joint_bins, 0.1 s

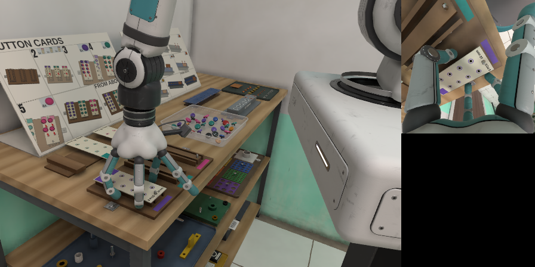R joints 14 38 128 3 14 -88, 432 -88 27, 0 1 -100, 31 95 1, 77, tips 0 -47 147, 110 -36 132, 27 38 147, -27 38 147, -110 -36 132. Torso joints 780. Base. Camera 264 410 393, 9 -91 -41, -99 -13 8

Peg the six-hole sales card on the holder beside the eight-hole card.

128 126 129 128 129 128 125 128 128 128 129 128 127 128 128 128 128 128 128 128 128 128 128 128 128 128
